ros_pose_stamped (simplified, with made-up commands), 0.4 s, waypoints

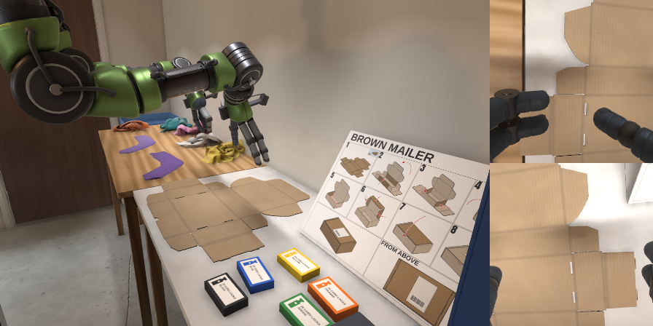R 562 -127 998, 28 4 -96, -9 -99 -6, 126, tips 0 -75 146, 12 74 147, -12 74 147. L 599 183 980, 25 -17 -95, -15 -98 14, 36, tips 0 27 129, 12 -26 131, -12 -26 131. Base. Camera 139 -773 1222, 51 80 -32, 84 -54 -1
right_pose: {position: {x: 0.5622, y: -0.1271, z: 0.9975}, orientation: {x: -0.989, y: 0.048, z: -0.139, w: 0.026}}
right_gripper: {position: 0.1261}
right_thumb: {thumb_x: 0.0000, thumb_y: -0.0749, thumb_z: 0.1456}
right_index: {index_x: 0.0115, index_y: 0.0737, index_z: 0.1467}
right_middle: {middle_x: -0.0115, middle_y: 0.0737, middle_z: 0.1467}
left_pose: {position: {x: 0.5994, y: 0.1833, z: 0.9795}, orientation: {x: 0.986, y: -0.064, z: 0.133, w: 0.079}}
left_gripper: {position: 0.0356}
left_thumb: {thumb_x: 0.0000, thumb_y: 0.0268, thumb_z: 0.1293}
left_index: {index_x: 0.0115, index_y: -0.0259, index_z: 0.1309}
left_middle: {middle_x: -0.0115, middle_y: -0.0259, middle_z: 0.1309}
base: {forward: 0.0000, left: 0.0000, turn_left: 0.000}

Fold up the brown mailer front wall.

right_pose: {position: {x: 0.5679, y: -0.1280, z: 0.8635}, orientation: {x: -0.989, y: 0.044, z: -0.139, w: 0.027}}
right_thumb: {thumb_x: 0.0000, thumb_y: -0.0748, thumb_z: 0.1456}
right_index: {index_x: 0.0115, index_y: 0.0736, index_z: 0.1468}
right_middle: {middle_x: -0.0115, middle_y: 0.0736, middle_z: 0.1468}
left_pose: {position: {x: 0.6026, y: 0.1830, z: 0.8466}, orientation: {x: 0.986, y: -0.060, z: 0.133, w: 0.078}}
left_gripper: {position: 0.0360}
left_thumb: {thumb_x: 0.0000, thumb_y: 0.0263, thumb_z: 0.1291}
left_index: {index_x: 0.0115, index_y: -0.0264, index_z: 0.1312}
left_middle: {middle_x: -0.0115, middle_y: -0.0264, middle_z: 0.1312}
base: {forward: 0.0001, left: 0.0002, turn_left: 0.000}
